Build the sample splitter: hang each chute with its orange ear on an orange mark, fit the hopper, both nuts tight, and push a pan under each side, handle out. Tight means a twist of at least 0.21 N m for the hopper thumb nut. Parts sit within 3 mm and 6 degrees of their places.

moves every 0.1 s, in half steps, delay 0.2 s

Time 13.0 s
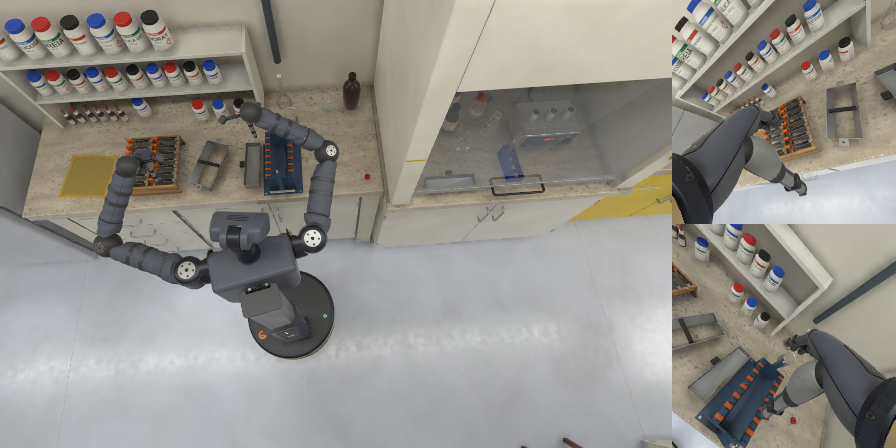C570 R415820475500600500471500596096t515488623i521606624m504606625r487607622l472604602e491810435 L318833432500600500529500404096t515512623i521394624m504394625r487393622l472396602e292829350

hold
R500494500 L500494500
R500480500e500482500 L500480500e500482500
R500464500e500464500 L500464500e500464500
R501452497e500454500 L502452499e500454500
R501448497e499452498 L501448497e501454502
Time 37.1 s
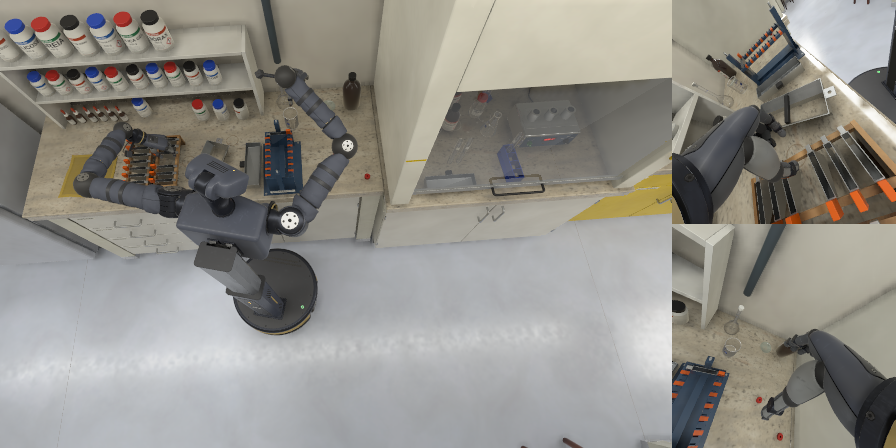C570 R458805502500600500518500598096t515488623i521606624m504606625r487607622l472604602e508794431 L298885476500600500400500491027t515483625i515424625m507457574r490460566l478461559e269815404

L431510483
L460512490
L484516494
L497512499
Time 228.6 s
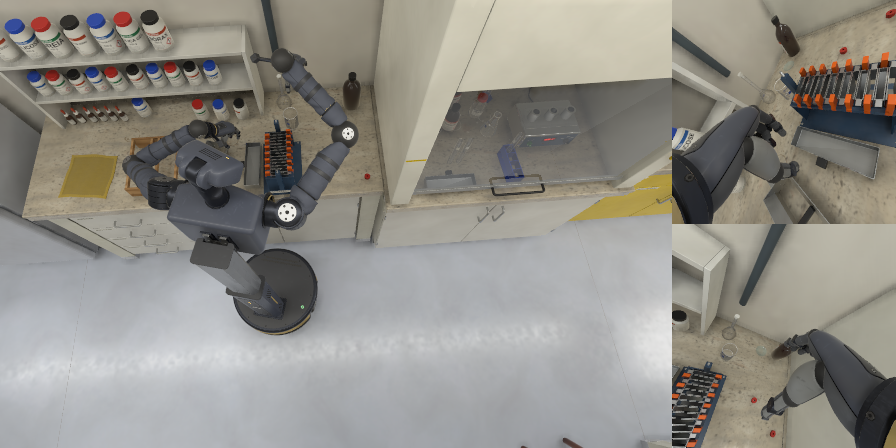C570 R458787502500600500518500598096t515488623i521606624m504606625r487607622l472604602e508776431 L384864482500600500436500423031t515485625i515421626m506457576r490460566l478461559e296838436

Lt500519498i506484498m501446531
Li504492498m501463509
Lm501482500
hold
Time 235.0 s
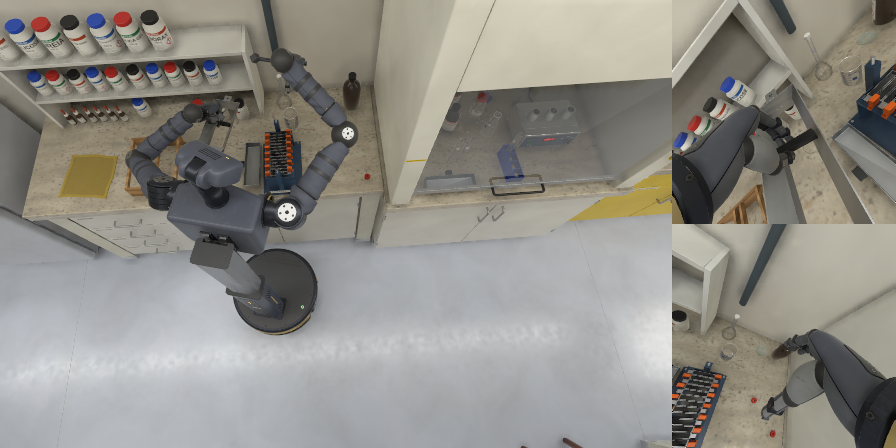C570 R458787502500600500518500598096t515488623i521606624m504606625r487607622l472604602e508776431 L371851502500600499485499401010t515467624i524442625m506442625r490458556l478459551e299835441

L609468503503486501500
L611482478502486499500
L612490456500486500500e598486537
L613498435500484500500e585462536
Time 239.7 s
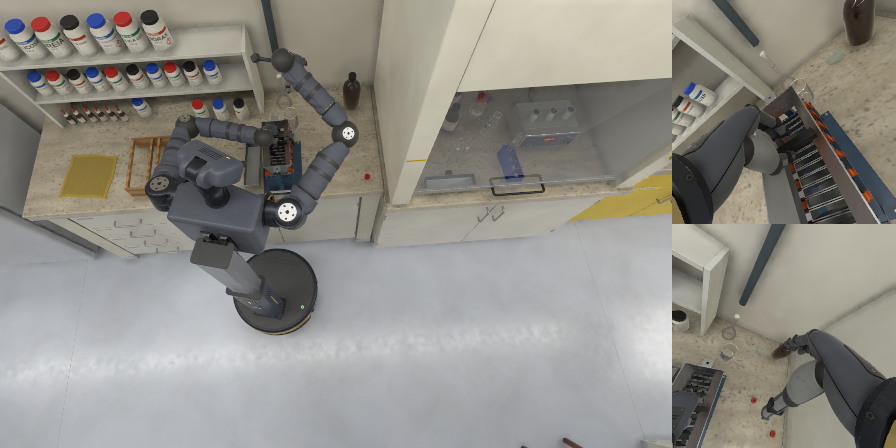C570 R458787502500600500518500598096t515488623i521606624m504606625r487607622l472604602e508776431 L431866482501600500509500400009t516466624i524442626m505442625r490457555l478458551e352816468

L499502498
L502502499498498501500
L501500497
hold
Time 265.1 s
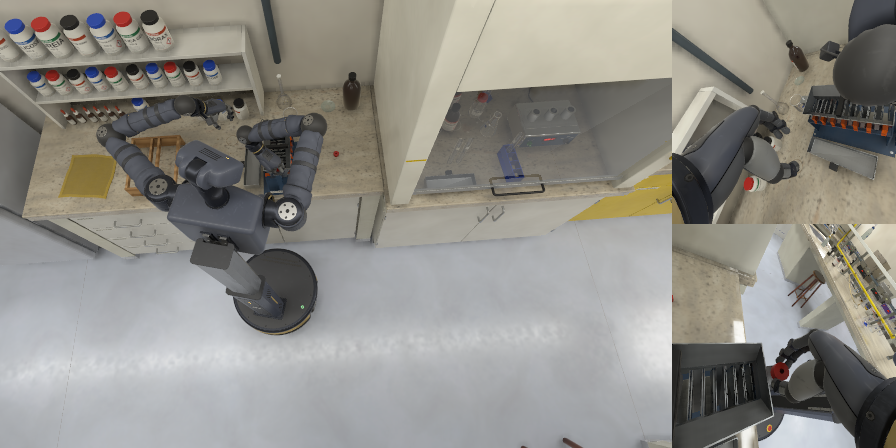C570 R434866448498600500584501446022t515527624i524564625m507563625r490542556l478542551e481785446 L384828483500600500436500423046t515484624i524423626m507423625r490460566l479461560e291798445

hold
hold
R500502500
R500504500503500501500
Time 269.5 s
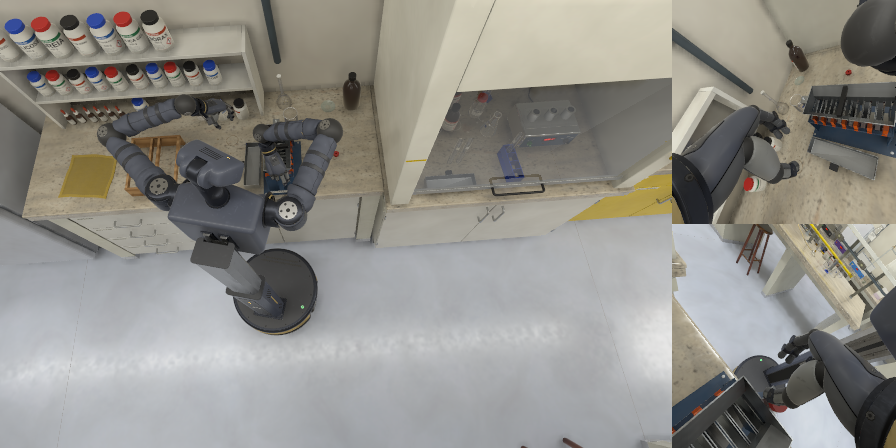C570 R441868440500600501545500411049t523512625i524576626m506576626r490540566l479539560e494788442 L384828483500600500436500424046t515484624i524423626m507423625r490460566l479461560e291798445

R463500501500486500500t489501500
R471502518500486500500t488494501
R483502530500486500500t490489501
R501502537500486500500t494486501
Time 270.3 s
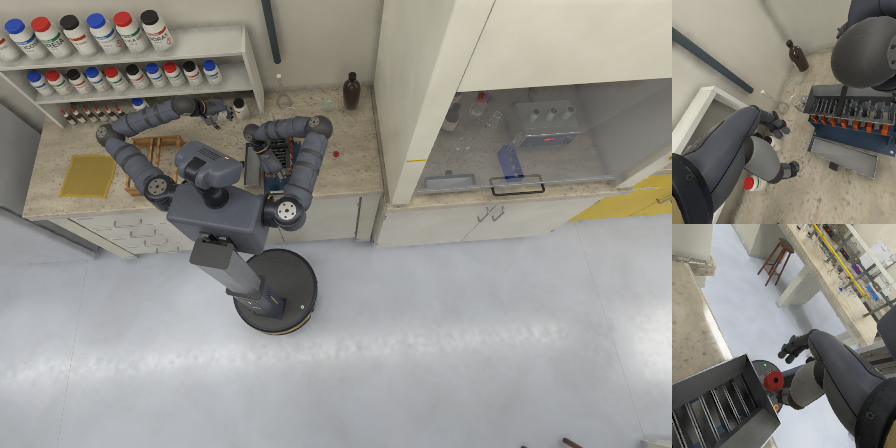C570 R436867445500600500562500422047t504514623i524576626m506576626r490540566l479539560e486787445 L383828483500600500436500423046t515484624i524423626m507423625r490460566l479461560e291798445

R530500489500488500500t511505501
R522500477500488500500t508509500
R511500471500486500500t504512500
R496500471499486498500t499513499
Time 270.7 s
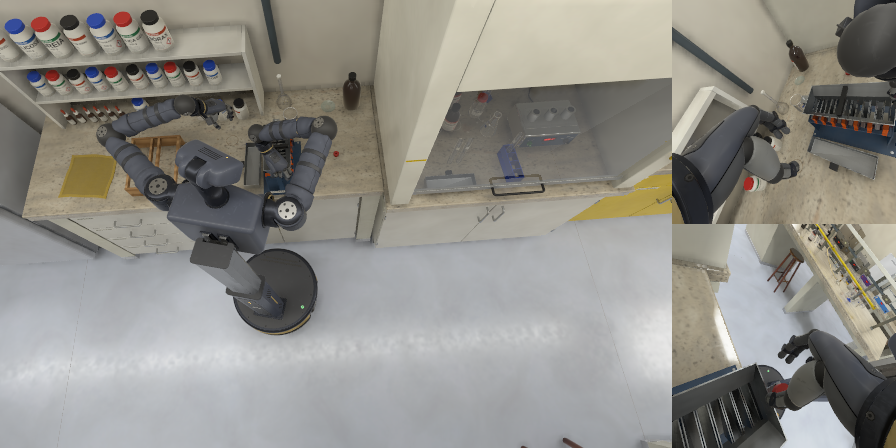C570 R442868445500600500569500427055t517506625i524576626m506576626r490540566l479539560e490786444 L384828483500600500436500423046t515484624i524423626m507423625r490460566l479461560e291798445

R484500474499486498500t495511499
R472500482500486500500
R465500492500486500500t491500500
R467502509500484500500t489494501
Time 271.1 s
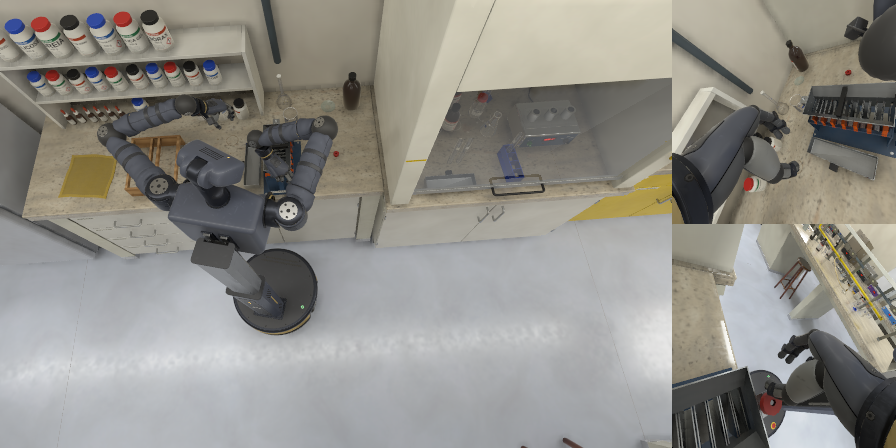C570 R443868441500600500575500434038t524523623i524576626m506576626r490540566l479539560e490786444 L384828483500600500436500424046t515484624i524423626m507423625r490460566l479461560e291798446

R473502523498486501500t490489502
R487502534500486500500t494485502
R499502540500488500500t500484502
R492502536501492502500t505487502
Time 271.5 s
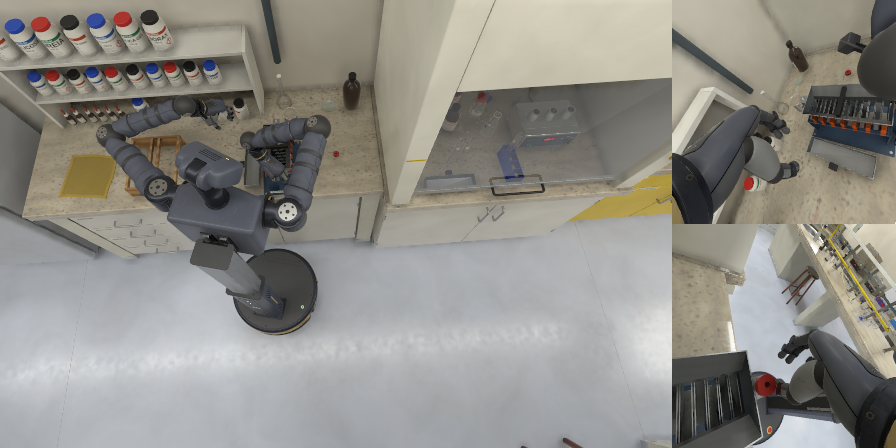C570 R437867442500600500581500442035t509526623i524576626m506576626r490540566l479539560e484786445 L384828482500600500436500424046t515484624i524423626m507423625r490460566l479461560e291798445

R484502527t509493501
R486500513t507500501
Rt504505500
hold
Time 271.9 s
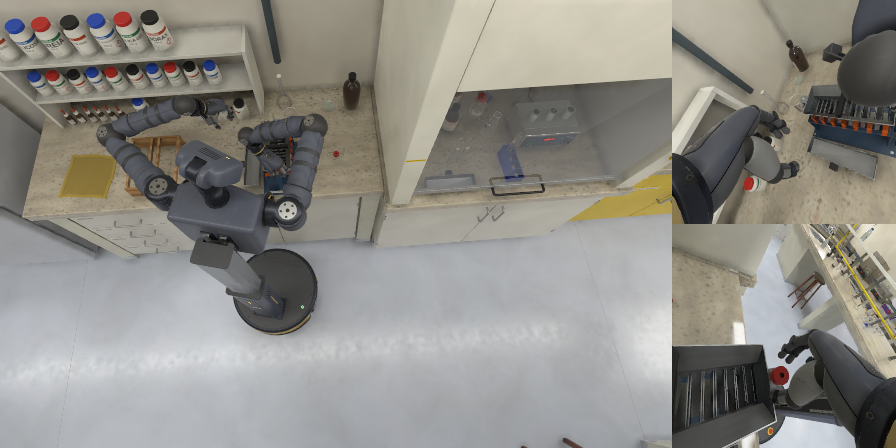C570 R435868449499600500584500446050t513511625i524576626m506576626r490540566l479539560e481787446 L384828483500600500436500423046t515484624i524423626m507423625r490460566l479461560e291798445

R499500498t500504500
Rt500502500
hold
R500500500
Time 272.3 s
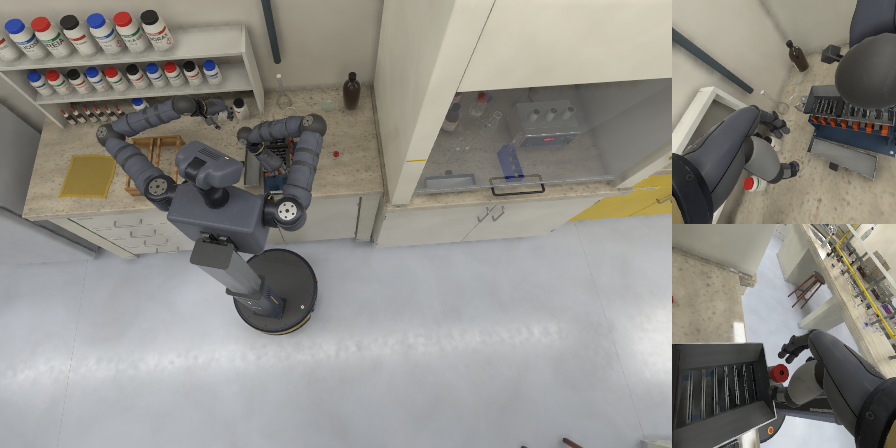C570 R435868448500600500584500446045t515516625i524576626m506576626r490540566l479539560e480787447 L384828483500600500436500423046t515484624i524423626m507423625r490460566l479461560e291798445

L500500500
R505500496
R511500491499500498500
R521500493
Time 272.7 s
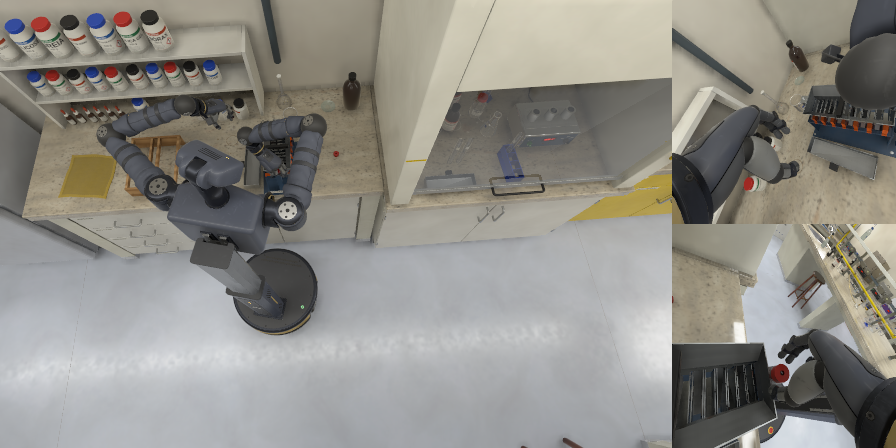C570 R435868448499600500584501446044t515517625i524576626m506576626r490540566l479539560e480787447 L384828483500600500436500423046t515484624i524423626m507423625r490460566l479461560e291798445

R531500501
R535502504
R536502497t502506500
R531500486t502509499
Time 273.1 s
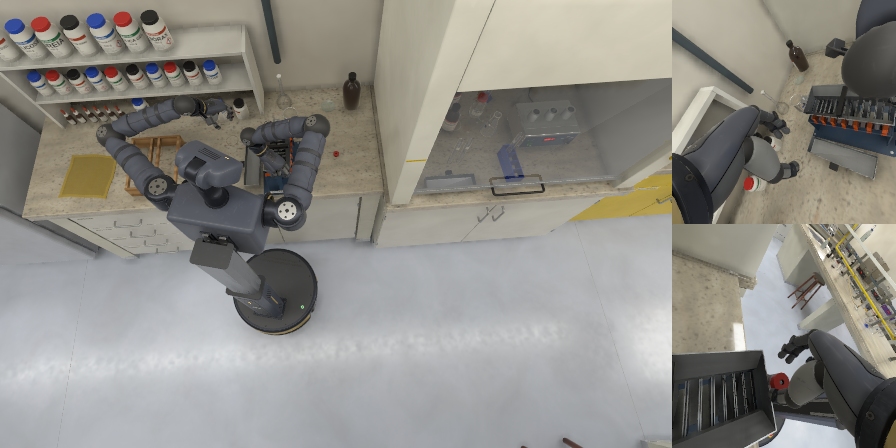C570 R438868448500600500584500446049t513512625i524576626m506576626r490540566l479539560e484786446 L384828483500600500436500423046t515484624i524423626m507423625r490460566l479461560e291798445

R523500474t500511499
R508500465t497511499e507494497
R492500464t495509499e492494502
R477500469t493504499
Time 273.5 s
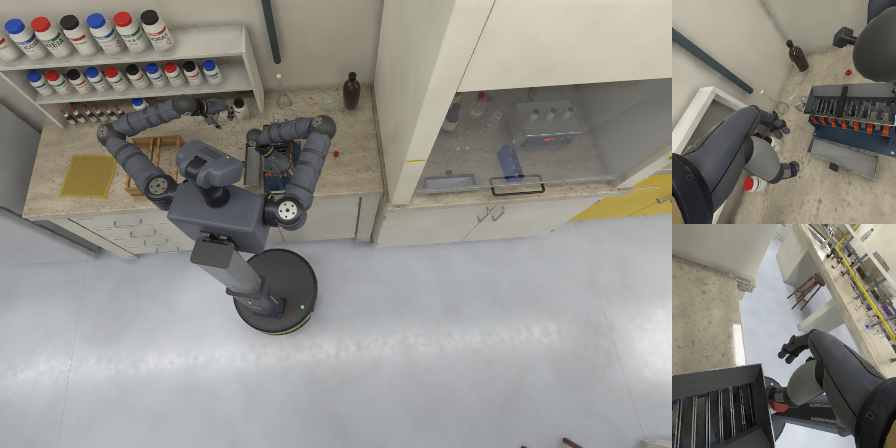C570 R445868446500600500584500446044t520517624i524576626m506576626r490540566l479539560e489786444 L384828483500600500436500424046t515484624i524423626m507423625r490460566l479461560e291798445

R468502482t493499500
R464502499t494495500
R469502514500500500500t497493501
R483502525t499491501
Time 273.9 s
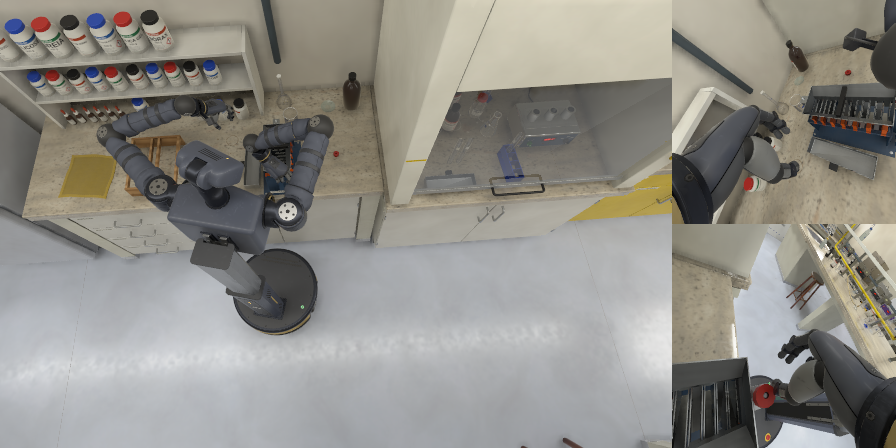C570 R440868440500600500584500446035t514526623i524576626m506576626r490540566l479539560e486785445 L384828483500600500436500424046t515484624i524423626m507423625r490460566l479461560e291798446

R495502533t502490502
R509502533t504491501
R521500528t508493501
R530502517t510498501
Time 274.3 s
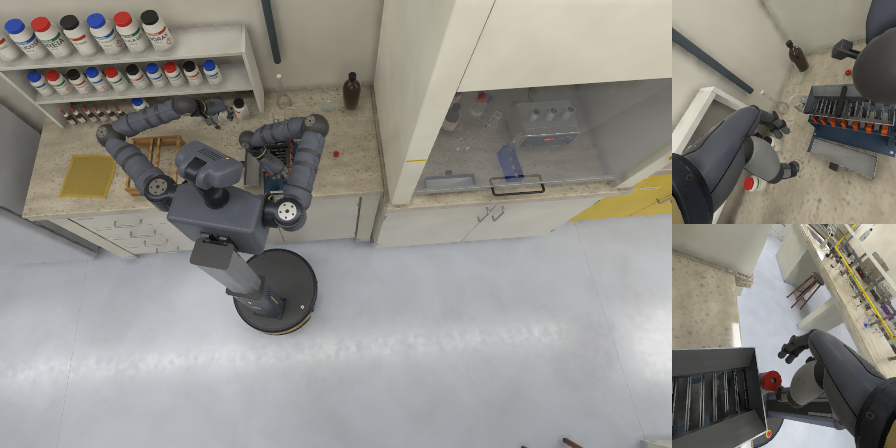C570 R437868445500600500584500446044t507517624i524576626m506576626r490540566l479539560e482786446 L384828483500600500436500423046t515484624i524423626m507423625r490460566l479461560e291798445

R534502502t510504501
R532500488t507508500
R523500474t504511500
R509500467t500512499
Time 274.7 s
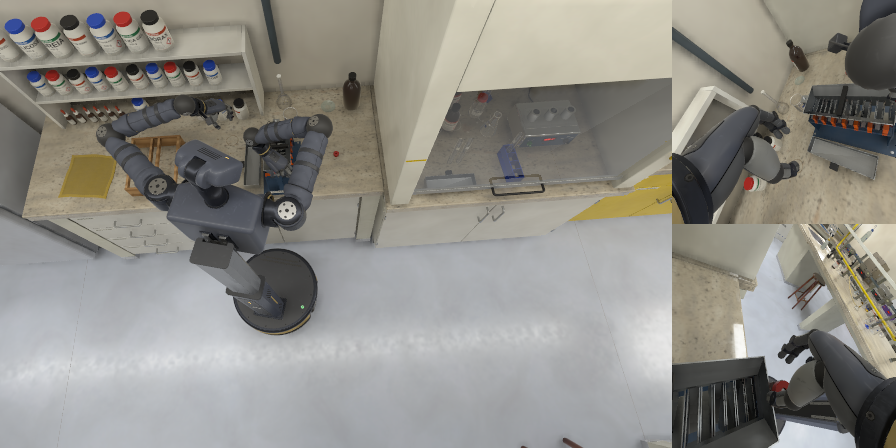C570 R442868448500600500584500446054t517507625i524576626m506576626r490540566l479539560e486786445 L384828483500600500436500423046t515484624i524423626m507423625r490460566l479461560e291798445

R493500466t497511499
R479500472t494507499
R468502482t492502500
R464502494t490497501
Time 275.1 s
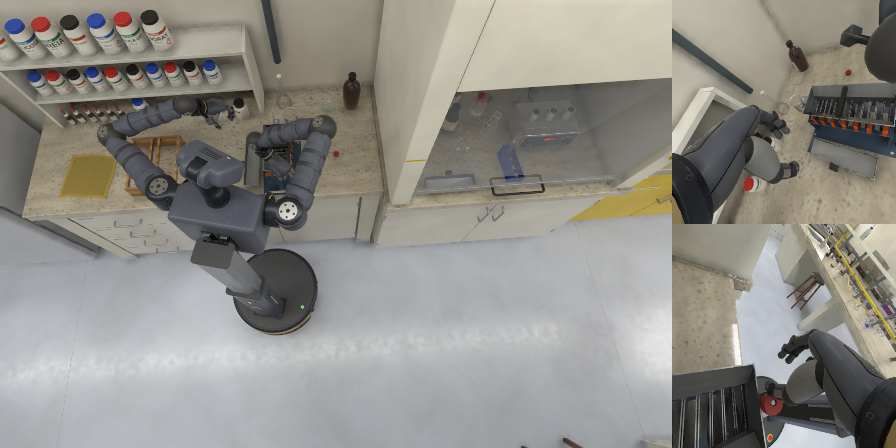C570 R444868442500600500584500445039t524523623i524576626m506576626r490540566l479539560e489785444 L384828483500600500436500424046t515484624i524423626m507423625r490460566l479461560e291798446

R467502511t489491502
R476502524t491485502
R487504534t494480503
R489504538t499476503
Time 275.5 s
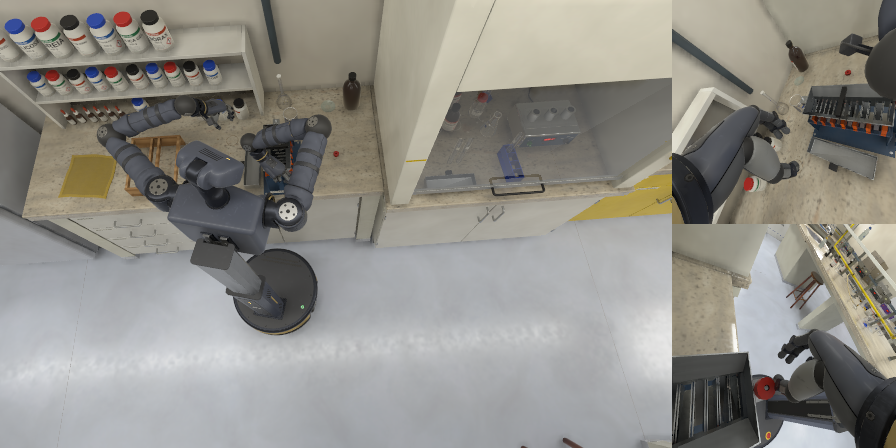C570 R439868441501600500584500445028t516533622i524576626m506576626r490540566l479539560e484786445 L384828483500600500436500424046t515484624i524423626m507423625r490460566l479461560e292798446

R477504537t503471504
R472504535t506466504
R477504531t512462505
R484506527t515458504
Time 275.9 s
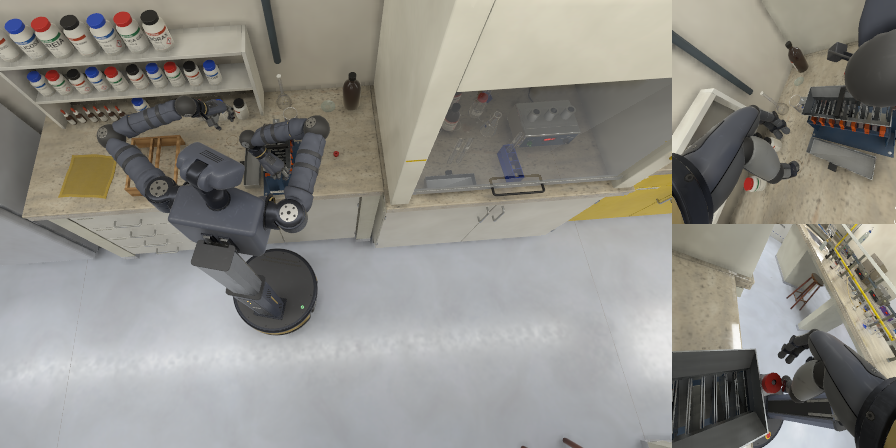C570 R437868445500600499584499446024t503537619i524576626m506576626r490540566l479539560e482787446 L385828481500600500436500424046t515484624i524423626m507423625r490460566l479461560e292798445

Rt516475500
Rt503507500
Rt498518501
Rt497517501
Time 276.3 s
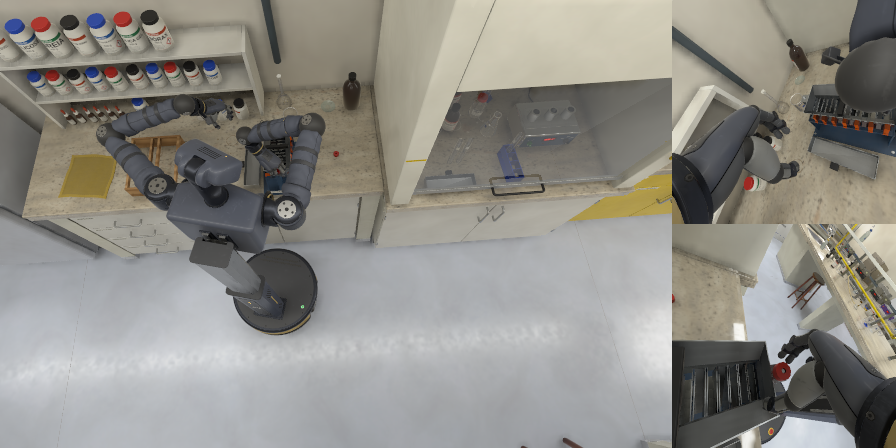C570 R434869450501600500584499446064t518498624i524576626m506576626r490540566l479539560e480787447 L383829484500600499436500423046t515484624i524423626m507423625r490460566l479461560e291798445

Rt499509500 L503498497
hold
hold
L497502503
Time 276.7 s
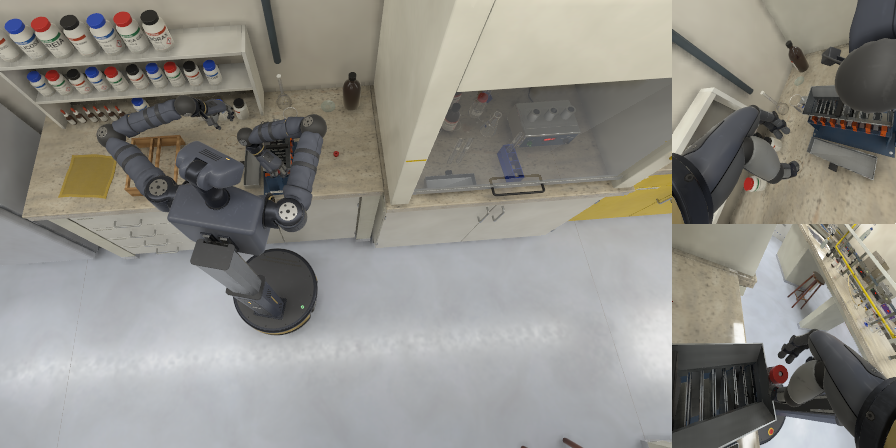C570 R435868448500600500584500446045t515516625i524576626m506576626r490540566l479539560e480787447 L384828482500600500436500424046t515484624i524423626m507423625r490460566l479461560e292798446

R501500502
hold
hold
hold
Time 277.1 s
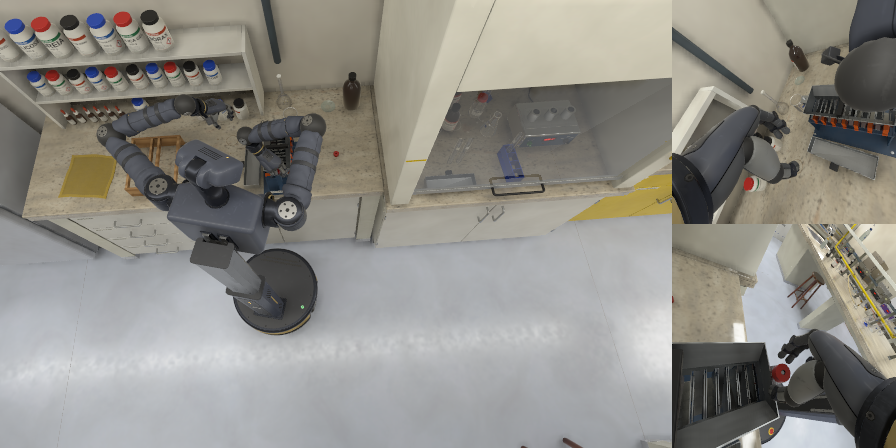C570 R434868449500600500584500446044t515517625i524576626m506576626r490540566l479539560e480787447 L384828483500600500436500423046t515484624i524423626m507423625r490460566l479461560e291798445

hold
R498502501t500504500i500495500m500495500 L500500500
R497502499i500494500
R498500496t500505500i500494500m500495500
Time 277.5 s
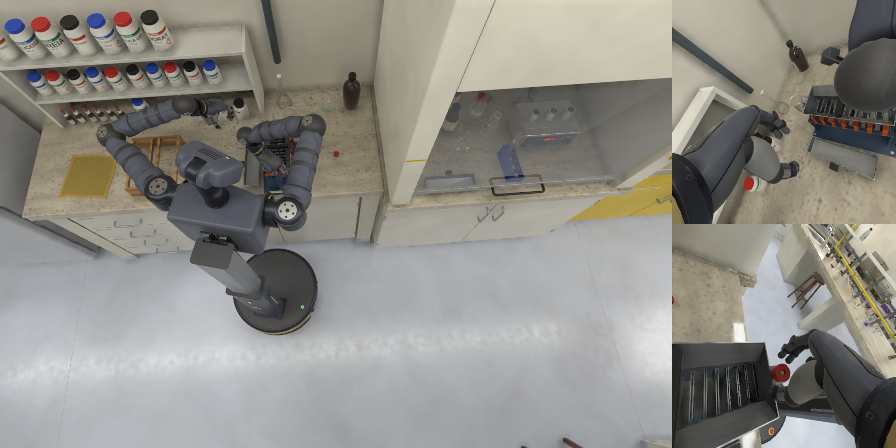C570 R434868449500600500584500446044t515517625i524576626m506576626r490540566l479539560e480787447 L384828483500600500436500423046t515484624i524423626m507423625r490460566l479461560e291798445

Rt499505500i500494500m500494500
Rt499505500i500494500m500495500
Rt500505500i500494500m500494500
Rt500506500i500494500m500494500
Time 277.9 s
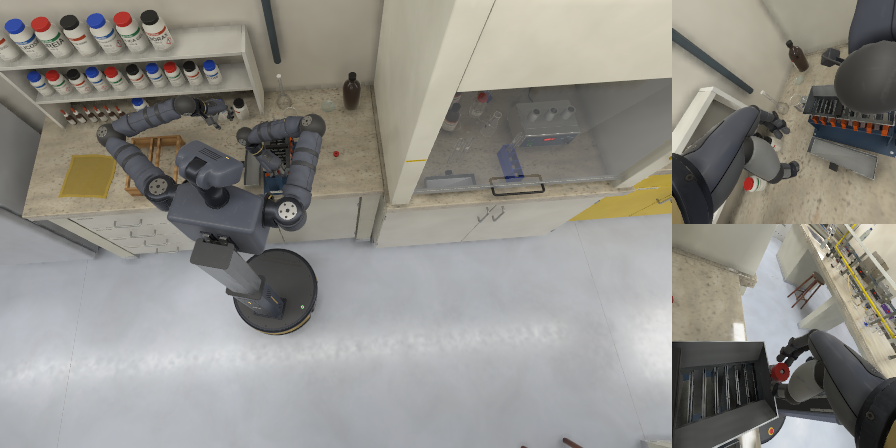C570 R434869449500600500584500446030t515523625i524568626m506568626r490540566l479539560e479787447 L384828483500600500436500423046t515484624i524423626m507423625r490460566l479461560e291798445

R500500500500504500500t500506500i500494500m500499500
R500500500500524500500t500505499i499497499m500497499
R500500500500546500500t501513496i499494498m500494497r500500498l500501498
R500500500500558500500t503519493i498491496m500490495r500500497l501500497
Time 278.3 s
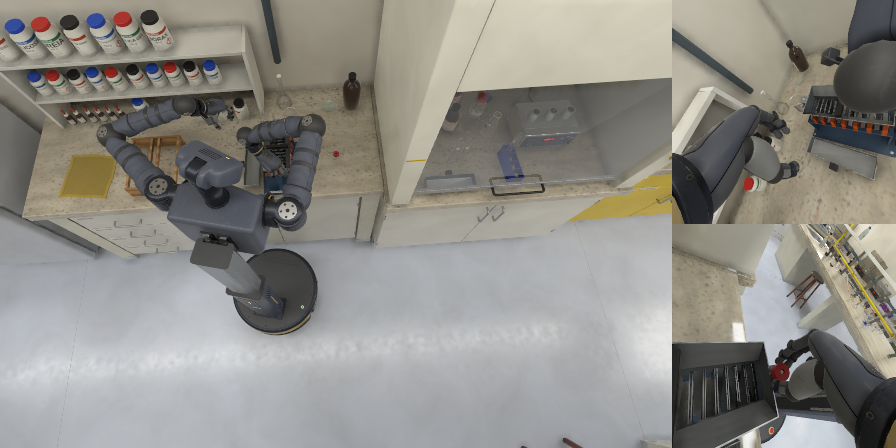C570 R434868449500600500582500443023t515526625i524563626m506566626r490540566l479539560e480787447 L384828483500600500436500424046t515484624i524423626m507423625r490460566l479461560e291798445

R500500500501564502500t504516495i498493497m500490496l501500497e525504493
R499500498501570502500t506517495i498492497m500489496r500500497l501501497
R497498497500574500500t509519494m499488495r500500497l501500497
R495498498500574500500t512520495i498492498m499487495r500500497l500500498
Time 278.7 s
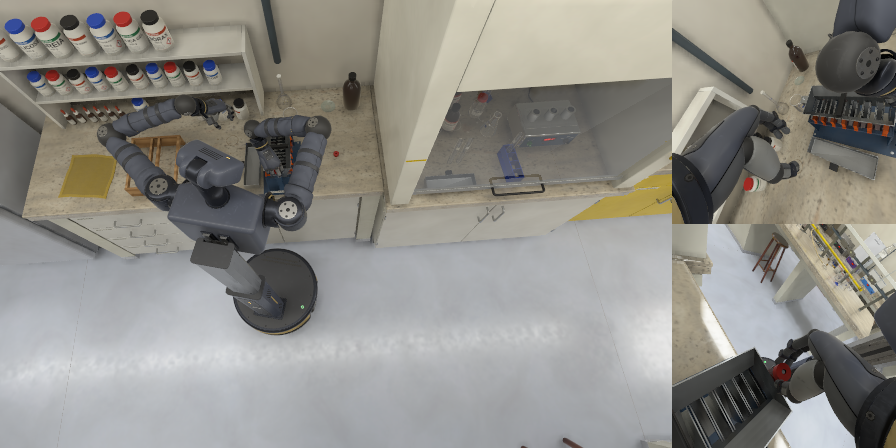C570 R435869449500600500551500414020t509529624i524562625m506566626r490540563l479539557e484789446 L384829483500600500436500424046t515484624i524423626m507423625r490460566l479461560e291798446

R495498498501576502500t514520494r500500497l500500498
R500498500501576502500i497490497l500500498
R503498501501574502500t515519494i497488496r500501497l500501498
R505498502500572500500
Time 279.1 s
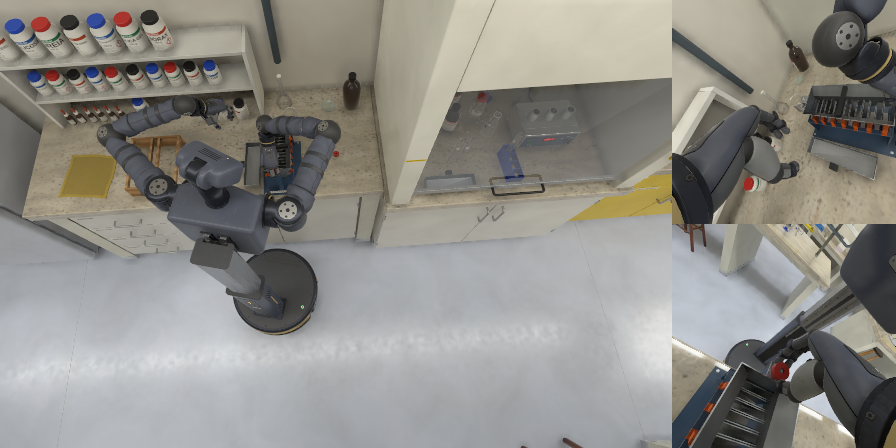C570 R434869448500600500499500400019t508530623i525563626m506564625r491540559l479540554e493791443 L384828483500600500436500423046t515484624i524423626m507423625r490460566l479461560e292798446

R505498502500570500500t518519494m500492496l500501499
R503498501500566500500r499501499l500501499
R504498500502558499500i496486495
R510498498502536499500t510516495i497489496m500494498r499501499l500501499e529488478
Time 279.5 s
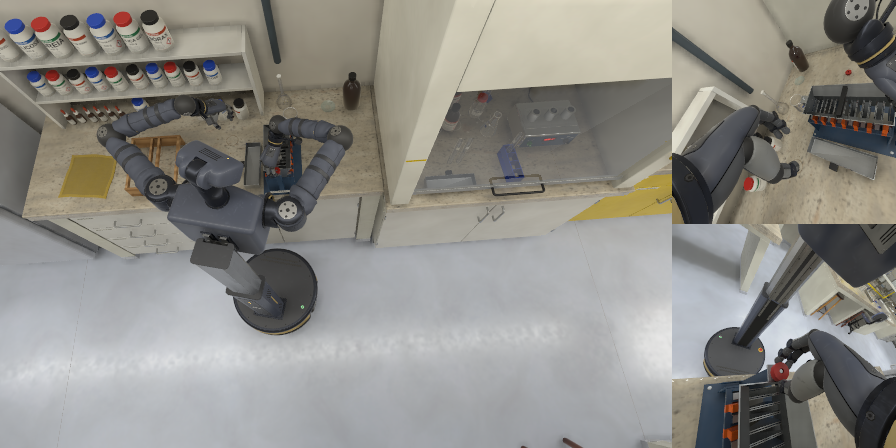C570 R434869448500600499456500410017t505531623i526563626m506563625r491541557l479541552e504791437 L384828483500600500436500423046t515484624i524423626m507423625r490460566l479461560e291798445

Re513492490
hold
hold
R512498497500500500500
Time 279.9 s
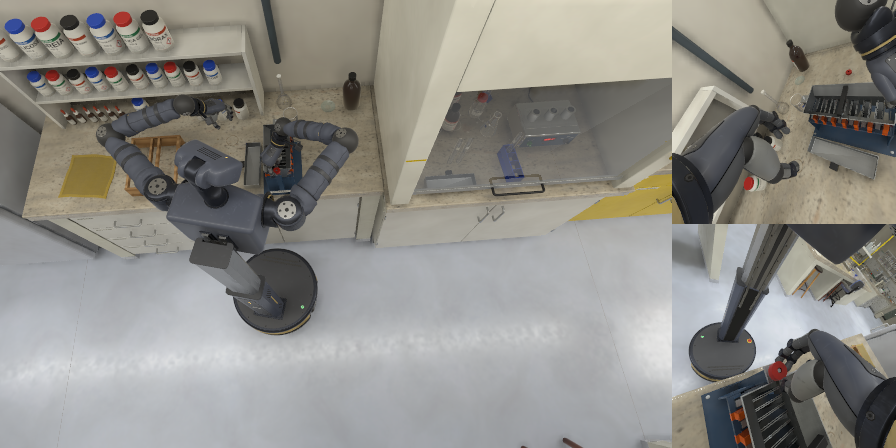C570 R433869449500600500433500426012t504534622i525564625m506560623r490542556l478542551e509790434 L383828483500600500436500423046t515484624i524423626m507423625r490460566l479461560e291798445

hold
R510498498
hold
Rt512513497r500501500
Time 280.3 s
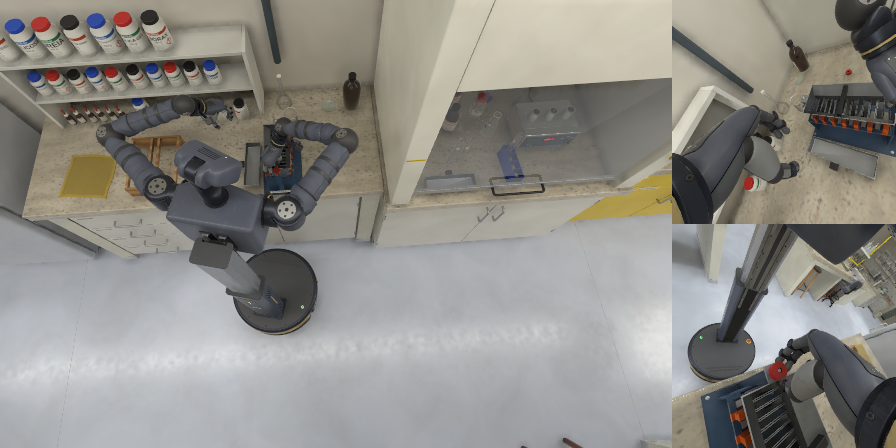C570 R433869449500600499433499426012t504534621i525564625m506560623r490542556l478542551e510791434 L383828483500600500436500423046t515484624i524423626m507423625r490460566l479461560e291798445

R504498498t512507499i498494498m500499500r500500501l500499501
R498498501502498499500t510496501i499502499m500507501r500499506l501499503
R498500501502490499500t509488502i500508500m500513502l501497506
R502500499502478499500t510487502i499508500r500499504l501498507
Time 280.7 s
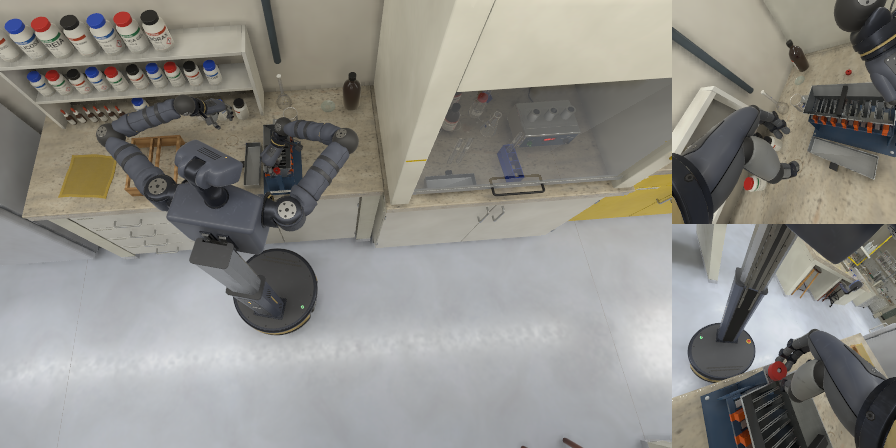C570 R432869449500600499433499426013t505534622i524564625m506560623r490542557l478541551e509791434 L383828483500600500436500424046t515484624i524423626m507423625r490460566l479461560e291798446

R503502497502456499500t507489502i499507500r500500502
R504500498502438499500t502496501i500502500r500500502l500500502
R504500498500424500500r500500502l500500501
R504500498500416500500r500500502e442496531
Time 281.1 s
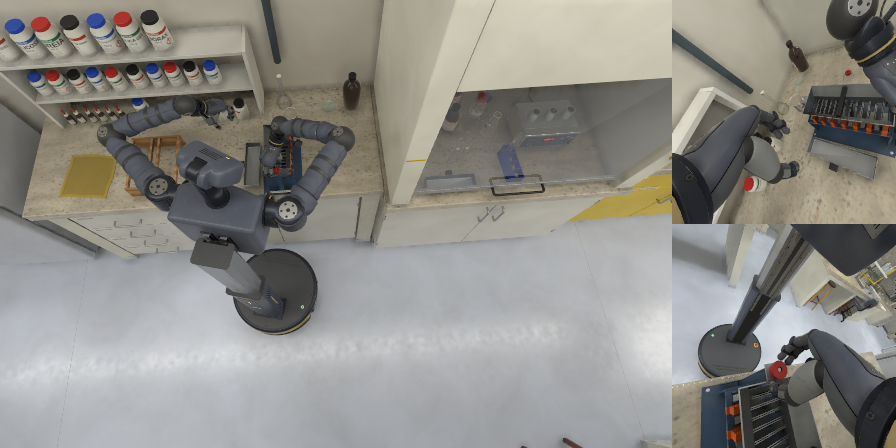C570 R433869449500600500451500413038t516520624i523573625m506572625r490541563l479539559e505791436 L384828483500600500436500424046t515484624i524423626m507423625r490460566l479461560e292798446

R504500498501420497500t499501500r500500502
R505500498501430497500
R505500496500448500500
R504500498500468500500
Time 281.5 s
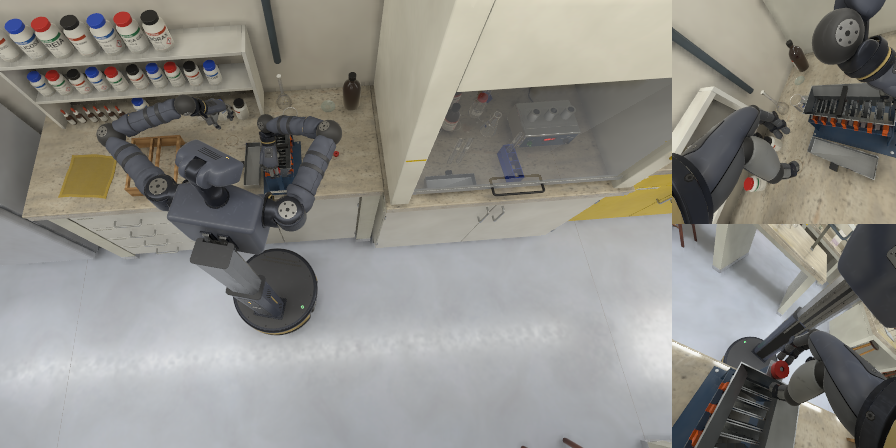C570 R434869449500600501507501400037t515520625i524573625m506572625r490541565l478539559e494791443 L384828483500600500436500423046t515484624i524423626m507423625r490460566l479461560e292798446

R502500499500486500500
hold
R500500500
hold
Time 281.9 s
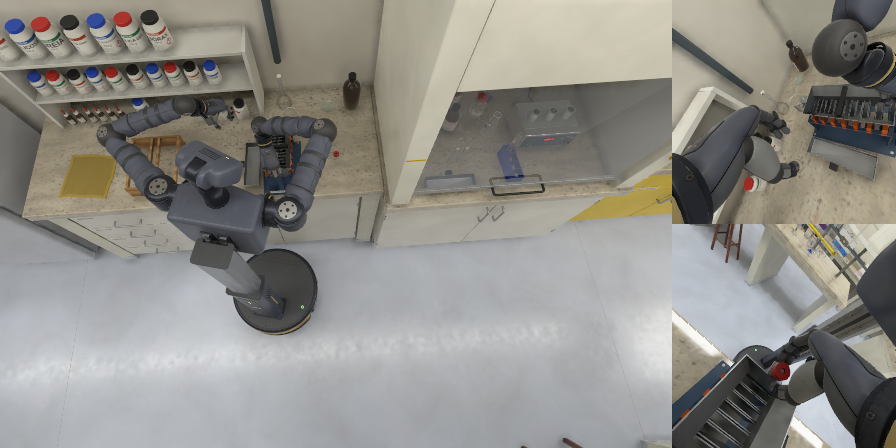C570 R434869449500600501528501404037t515520625i524573625m506572625r490541565l478539559e489790444 L384828483500600500436500424046t515484624i524423626m507423625r490460566l479461560e291798445

hold
hold
R501498497
R502498495
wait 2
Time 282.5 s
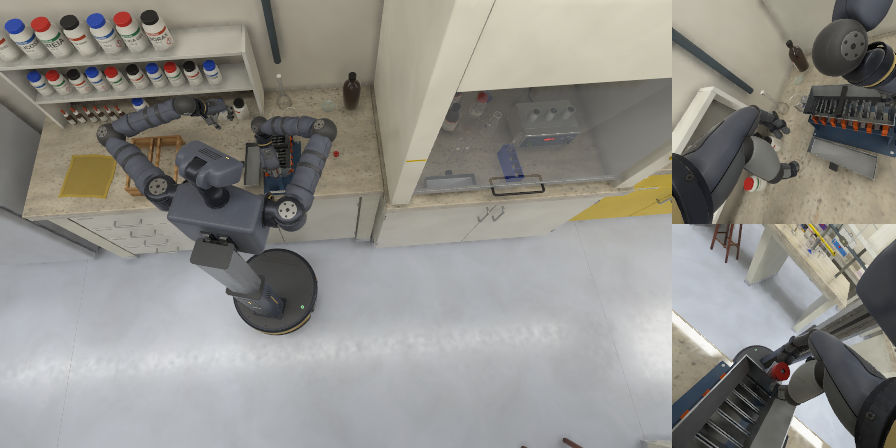C570 R434869448500600501527501404037t515520625i524573625m506572625r490541565l478539559e490790444 L384828483500600500436500423046t515484624i524423626m507423625r490460566l479461560e291798445

hold
Rt500506500i500495500m500495500
R500500500499500498500
Rt500506500i500495500m500495500
Rt500500499i500495500m500495500
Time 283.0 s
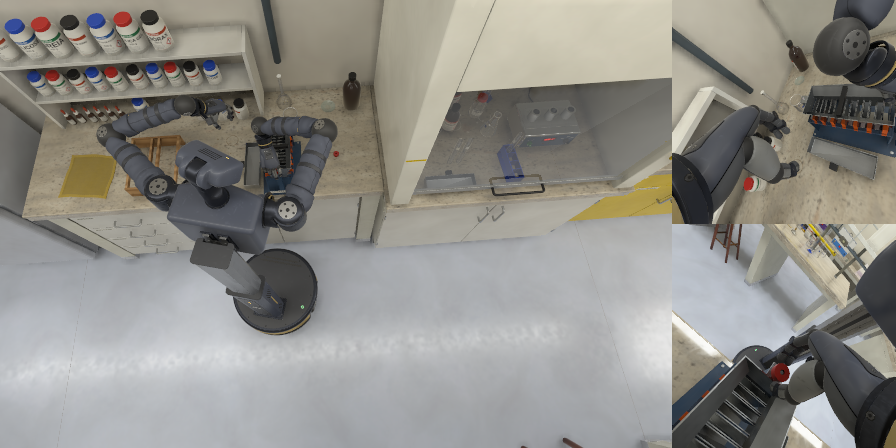C570 R434869448500600501527501404035t515522625i524572625m506571625r490541565l478539559e490790444 L384828483500600500436500423046t515484624i524423626m507423625r490460566l479461560e291798445

Ri500495500m500495500
Ri500495500m500495500
Ri500495500m500500499
R500500500500504500500i499499499m500499499
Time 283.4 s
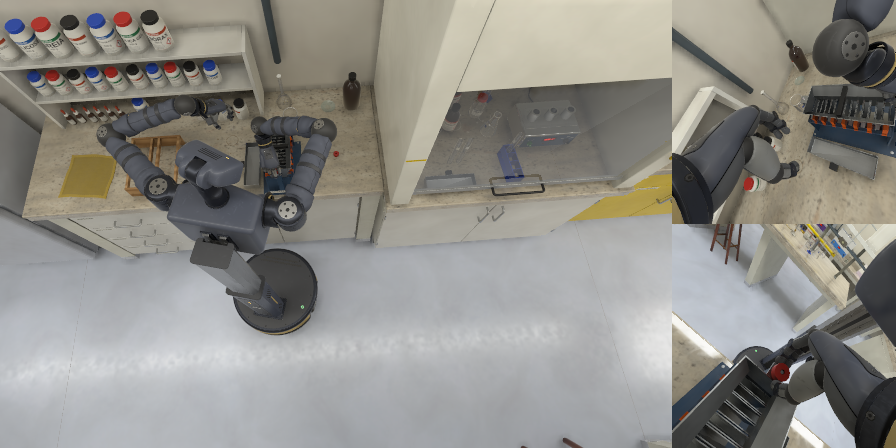C570 R434869448501600500527500404025t515524624i524564625m506564626r490541565l478539559e489790444 L384828483500600500436500423046t515484624i524423626m507423625r490460566l479461560e291798445

R500500500500520500500t501515497i498494498m500493497r500500499l500500499
R498500501500538500500t503526493i498489496m499488496r500500497l501500497
R500500500501550502500t503522494i499490497m499490496
R499500498501556502500t505524492i498489496m499488495r500500497l501501497
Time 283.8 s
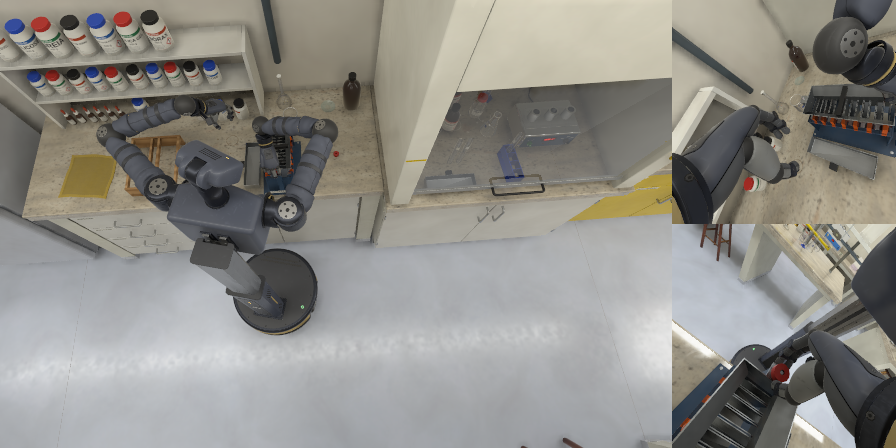C570 R434869448501600500518500402022t514525624i523562625m506563625r490541565l478539559e491791444 L384828483500600500436500423046t515484624i524423626m507423625r490460566l479461560e291798445

R499500498500560500500t507527491i497487496m500486494r500500497
R496500500500560500500t509531489i497487495m500484493l500500498
R494498501501560502500t510534487i497487495m499482492r500500497l500500498e541490475
R495498502501560502500t512534487m498481491l500501498
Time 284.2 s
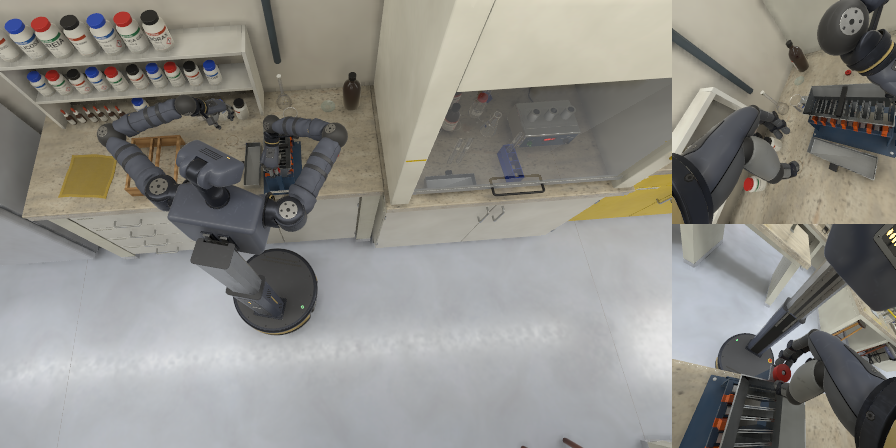C570 R435869448501600500477500403019t510527623i524559624m507564625r490541561l479540555e499791440 L384828483500600500436500424046t515484624i524423626m507423625r490460566l479461560e291798446

R493498503501556502500t514533486r500501497l500501498
R492498506503550501500t517533486i498491496m498479490l500501498
R490498507502532499500
Rt521533487m498477489r500501499l500501499
